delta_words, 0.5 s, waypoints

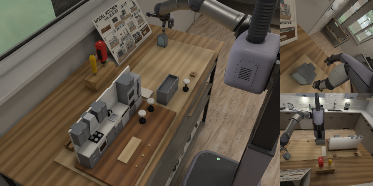R 132 868 1457, 1 100 0, 58 0 82, 60, tips 13 3 105, 20 75 105, 5 75 105, -8 34 55. Base. Camera 993, -3 69 72, 100 4 0

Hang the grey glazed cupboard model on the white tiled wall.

R left 23 down 24 away 6 ccw 1 open 1t500500500i500500500m500500500r500500500 B500500500
